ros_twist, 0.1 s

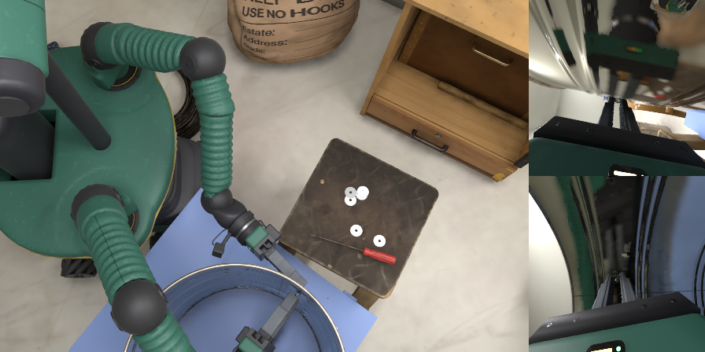R 467 -408 802, 65 76 0, 13 -12 -98, 16. L 486 -372 803, 66 -75 -1, 2 3 -100, 13. Base. Camera 403 -496 2012, 2 29 -96, 100 -5 0

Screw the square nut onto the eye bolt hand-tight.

right_twist: {linear: {x: 0.004, y: 0.001, z: 0.001}, angular: {x: 1.39, y: 1.63, z: -0.05}}
right_gripper: {position: 0.000}
left_twist: {linear: {x: 0.000, y: 0.000, z: 0.000}, angular: {x: 0.00, y: 0.00, z: 0.00}}
left_gripper: {position: 0.001}
cmd_vel: {linear: {x: 0.000, y: 0.000}, angular: {z: 0.00}}
